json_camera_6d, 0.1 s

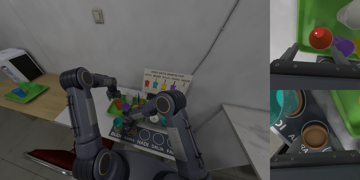R -28 325 744, 0 72 70, 72 -48 50, 71. L -181 97 831, 0 72 70, 98 14 -14, 91. Base. Camera 788, 0 -72 -70
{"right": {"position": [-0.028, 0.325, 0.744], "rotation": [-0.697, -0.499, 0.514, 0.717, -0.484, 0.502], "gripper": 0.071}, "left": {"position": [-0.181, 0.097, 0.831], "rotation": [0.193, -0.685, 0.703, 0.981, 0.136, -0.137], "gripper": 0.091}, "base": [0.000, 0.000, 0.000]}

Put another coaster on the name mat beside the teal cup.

{"right": {"position": [-0.028, 0.329, 0.748], "rotation": [-0.697, -0.501, 0.513, 0.717, -0.484, 0.502], "gripper": 0.065}, "left": {"position": [-0.172, 0.095, 0.836], "rotation": [0.037, -0.696, 0.717, 0.999, 0.026, -0.026], "gripper": 0.091}, "base": [0.000, 0.000, 0.000]}
